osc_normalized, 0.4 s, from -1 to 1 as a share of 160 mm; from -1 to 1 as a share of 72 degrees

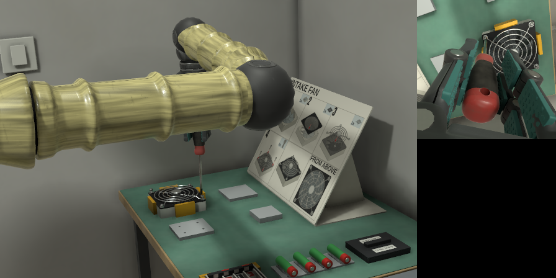R 763 122 207, 0 1 -100, -64 77 0, 31. Base. Camera -109 -1119 631, 57 78 -28, 80 -60 -6

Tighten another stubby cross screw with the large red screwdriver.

[0.027, -0.012, 0.001, -0.001, 0.002, 0.523, 1.00, 0.000, 0.000, 0.000]
